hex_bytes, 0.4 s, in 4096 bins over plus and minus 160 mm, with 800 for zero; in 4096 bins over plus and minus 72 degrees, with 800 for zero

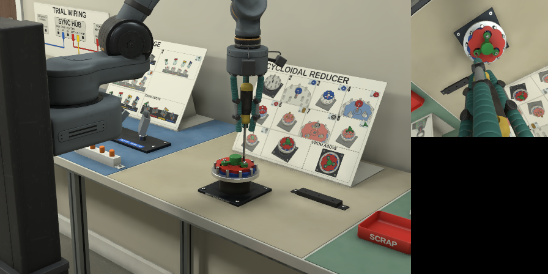R 104 466 1472, 1 100 0, -86 0 51, 26. Base. Camera 655, 0 32 95, 100 -1 0

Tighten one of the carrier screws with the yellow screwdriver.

7FB7FF7C27FB8004C2FFF800800800
